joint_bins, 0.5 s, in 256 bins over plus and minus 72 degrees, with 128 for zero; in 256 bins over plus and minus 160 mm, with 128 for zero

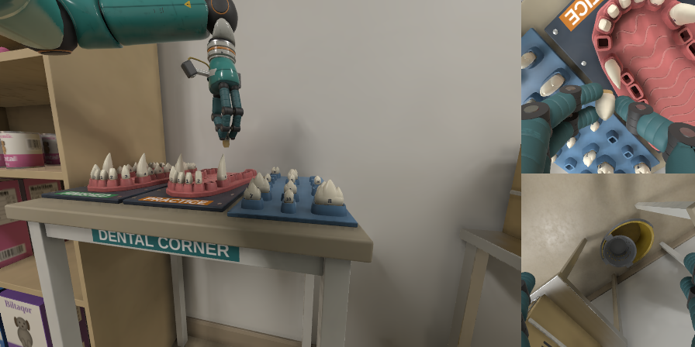R joints 142 58 -79 102 121 -98 -13, 433 -72 196, 0 0 -100, 0 100 0, 126, tips 0 -75 146, 12 74 147, -12 74 147. L joints 140 115 -95 117 -70 100 114, 383 414 124, 1 0 -100, 15 99 0, 10, tips 0 14 146, 12 -13 147, -12 -15 146. Torso joints 378. Base. Head 46 8. Camera 159 66 89, 69 71 -14, 72 -70 0

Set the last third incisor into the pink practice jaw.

128 128 128 128 128 128 128 255 128 128 128 128 128 128 128 128 128 128 142 114 146 119 116 140 0 128 128 128 128 128 128 128 128 128 128 128 128 128 128 128
